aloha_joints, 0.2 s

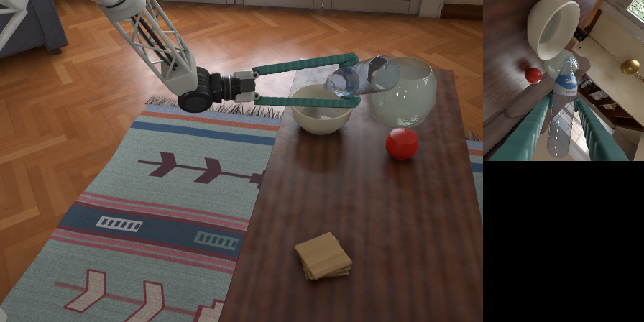R joints -65 53 100 -133 67 -146, 807 939 256, 92 38 -7, -18 58 80, 78. Torso joints 99. Camera 807 -76 878, -22 71 -67, 97 25 -5
[-1.127, 0.933, 1.747, -2.320, 1.163, -2.546, 0.41, 0.099]

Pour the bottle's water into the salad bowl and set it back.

[-1.129, 0.924, 1.766, -2.284, 1.179, -2.316, 0.37, 0.099]
